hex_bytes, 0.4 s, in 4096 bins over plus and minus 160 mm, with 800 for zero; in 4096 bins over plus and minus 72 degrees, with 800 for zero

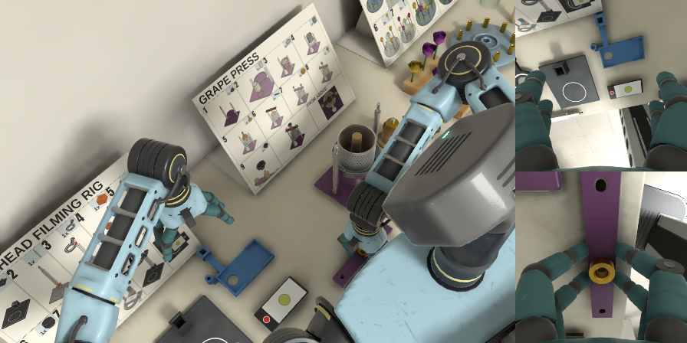R 112 995 436, 0 100 0, 72 0 -70, 23, tips 18 -19 130, 19 20 131, -19 21 130, -19 -19 130. L -220 761 396, 0 100 0, 86 0 52, 112, tips 19 66 131, 19 -66 131, -19 -66 131, -19 66 131. Base. Camera 1014, -11 82 56, 99 13 0

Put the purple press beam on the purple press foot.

941733492800800800EB9800800800800800800800800800800800800800800800800800800000800800800800800800800800800800800800800800800
